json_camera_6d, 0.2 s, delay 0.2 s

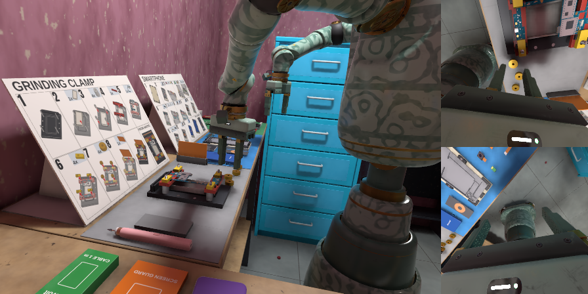R 225 -144 1171, -7 96 27, 70 -15 70, 110. L 23 40 762, -7 96 27, -83 -21 52, 36. Base. Camera 310, 7 -96 -27
{"right": {"position": [0.225, -0.144, 1.171], "rotation": [-0.709, -0.234, 0.666, 0.702, -0.145, 0.697], "gripper": 0.110}, "left": {"position": [0.023, 0.040, 0.762], "rotation": [-0.554, 0.185, -0.812, -0.830, -0.206, 0.519], "gripper": 0.036}, "base": [0.000, 0.000, 0.000]}

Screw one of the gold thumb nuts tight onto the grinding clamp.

{"right": {"position": [0.224, -0.144, 1.171], "rotation": [-0.709, -0.234, 0.665, 0.702, -0.145, 0.697], "gripper": 0.110}, "left": {"position": [0.028, 0.062, 0.772], "rotation": [-0.572, 0.184, -0.799, -0.817, -0.208, 0.538], "gripper": 0.036}, "base": [0.000, 0.000, 0.000]}
